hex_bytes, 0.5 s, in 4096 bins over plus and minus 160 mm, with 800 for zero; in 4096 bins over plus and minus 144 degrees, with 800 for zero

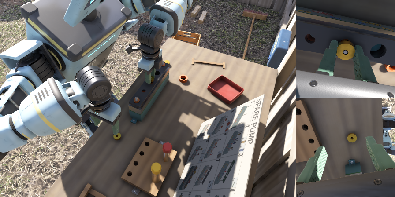R -145 621 395, -1 100 0, -88 -1 47, 66. L 4 656 656, 0 100 0, 49 0 87, 27. Base. Camera 784, -1 77 64, 100 1 0

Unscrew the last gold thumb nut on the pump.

80080080080080080066C7FF8047FD8008044D1FFF800800800
